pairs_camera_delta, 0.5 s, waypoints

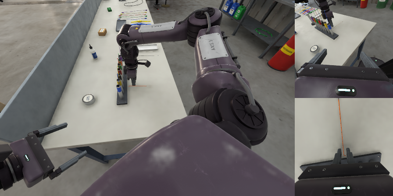R -84 -98 707, -1 59 80, 0 80 -59, 16. L -247 138 371, 50 -20 84, 68 70 -23, 110. Camera 549, 0 -59 -80

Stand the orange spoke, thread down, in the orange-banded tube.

R: position x=-1 y=+14 z=+23 rotation rx=-0.1 ry=+0.3 rz=+0.4 | L: position x=+0 y=+0 z=+0 rotation rx=+0.1 ry=+0.0 rz=+0.0
